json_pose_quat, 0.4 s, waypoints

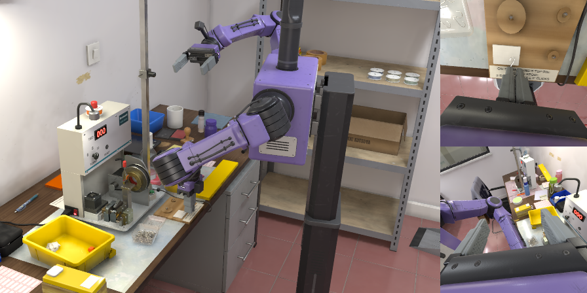R 363 -32 528, 26 92 -30, 95 -30 -10, 94. L 343 14 34, 0 1 -100, -27 -96 -1, 6. Base. Camera -54 1572 1007, 17 -89 -41, -98 -20 4
{"right": {"position": [0.363, -0.032, 0.528], "rotation": [0.382, -0.667, -0.451, -0.454], "gripper": 0.094}, "left": {"position": [0.343, 0.014, 0.034], "rotation": [0.003, -0.991, 0.136, 0.000], "gripper": 0.006}, "base": [0.000, 0.000, 0.000]}

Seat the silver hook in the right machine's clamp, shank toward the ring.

{"left": {"position": [0.376, 0.002, 0.032], "rotation": [0.002, -0.957, 0.290, 0.001], "gripper": 0.000}}
